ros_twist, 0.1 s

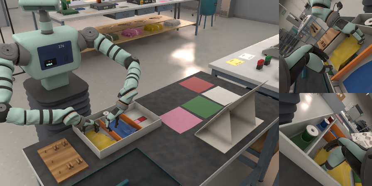R 358 10 17, 0 5 -100, 1 100 5, 58, tips 13 1 103, 18 71 105, 4 72 105. L 496 69 109, -1 0 -100, 1 100 0, 21, tips 13 -23 104, 18 -56 105, 3 -56 105. Base. Camera 1310 -441 856, -66 56 -50, 65 76 0

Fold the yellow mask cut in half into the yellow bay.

right_twist: {linear: {x: -0.001, y: 0.013, z: -0.002}, angular: {x: 0.00, y: 0.00, z: 0.00}}
right_gripper: {position: 0.044}
right_thumb: {thumb_x: 0.005, thumb_y: 0.107, thumb_z: -0.003}
right_index: {index_x: -0.005, index_y: -0.049, index_z: -0.005}
right_middle: {middle_x: 0.000, middle_y: -0.025, middle_z: -0.005}
left_twist: {linear: {x: 0.000, y: 0.000, z: 0.000}, angular: {x: 0.00, y: 0.00, z: 0.00}}
left_gripper: {position: 0.021}
left_thumb: {thumb_x: 0.000, thumb_y: 0.000, thumb_z: 0.000}
left_index: {index_x: 0.000, index_y: 0.000, index_z: 0.000}
left_middle: {middle_x: 0.000, middle_y: 0.000, middle_z: 0.000}
cmd_vel: {linear: {x: 0.000, y: 0.000}, angular: {z: 0.00}}
